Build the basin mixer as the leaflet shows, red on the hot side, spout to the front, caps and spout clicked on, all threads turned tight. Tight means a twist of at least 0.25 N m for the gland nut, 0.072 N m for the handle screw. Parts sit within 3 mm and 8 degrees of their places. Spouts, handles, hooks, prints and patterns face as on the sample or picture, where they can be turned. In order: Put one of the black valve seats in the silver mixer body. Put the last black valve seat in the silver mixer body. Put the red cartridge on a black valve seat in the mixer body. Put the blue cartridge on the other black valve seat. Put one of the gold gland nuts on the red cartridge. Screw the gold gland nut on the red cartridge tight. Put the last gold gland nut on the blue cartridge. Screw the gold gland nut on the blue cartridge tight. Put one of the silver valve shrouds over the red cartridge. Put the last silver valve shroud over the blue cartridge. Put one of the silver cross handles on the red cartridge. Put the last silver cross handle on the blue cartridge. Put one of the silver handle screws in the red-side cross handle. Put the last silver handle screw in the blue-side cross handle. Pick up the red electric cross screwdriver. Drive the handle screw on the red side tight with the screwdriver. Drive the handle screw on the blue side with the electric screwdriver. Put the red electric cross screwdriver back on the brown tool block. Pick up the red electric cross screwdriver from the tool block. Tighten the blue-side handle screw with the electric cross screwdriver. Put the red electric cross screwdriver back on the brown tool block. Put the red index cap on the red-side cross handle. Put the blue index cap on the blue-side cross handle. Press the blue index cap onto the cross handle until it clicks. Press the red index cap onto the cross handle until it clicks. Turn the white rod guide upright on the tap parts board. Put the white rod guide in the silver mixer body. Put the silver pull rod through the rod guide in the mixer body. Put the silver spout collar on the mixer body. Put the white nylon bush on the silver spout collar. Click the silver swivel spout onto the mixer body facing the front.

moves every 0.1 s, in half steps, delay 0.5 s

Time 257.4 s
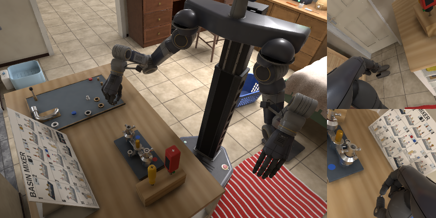C543 R453678441500600501459501409000t518535606i519555608m507544568r490541561l478540555e483674522 L596670362500600500564500577096t515512623i521394624m504394625r487393622l472396602e633686410

R534512441
R521522467
R510528488
R502518498
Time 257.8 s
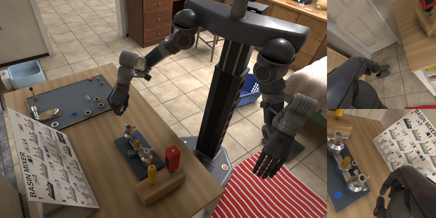C543 R463675421500600500459500409000t518535606i519555608m507544568r490541561l478540555e475669508 L596670362500600500564500577096t515512623i521394624m504394625r487393622l472396602e633686410

hold
hold
hold
hold
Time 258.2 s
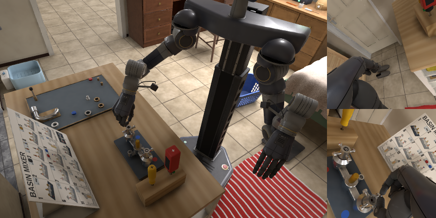C543 R468679412500600500459500409000t518535606i519555608m507544568r490541561l478540555e474669502 L596670361500600500564500577096t515512623i521394624m504394625r487393622l472396602e633686410

hold
R501500504
hold
R501500504
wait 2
R500504502
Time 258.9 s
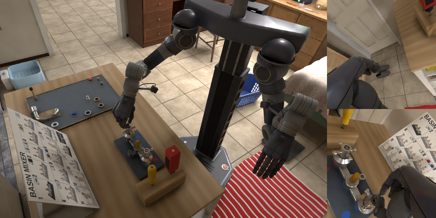C543 R467681412500600500459500409000t518535606i519555608m507544568r490541561l478540555e476671503 L596670362500600500564500577096t515512623i521394624m504394625r487393622l472396602e633686410

R500510502
R500514502
R500514502
R500514502
R500514502
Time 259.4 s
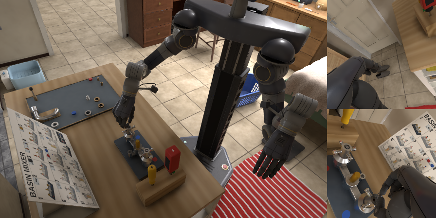C543 R467681412500600500459500409000t518535606i519555608m507544568r490541561l478540555e476671503 L596670362500600500564500577096t515512623i521394624m504394625r487393622l472396602e633686410

hold
hold
hold
R502502502
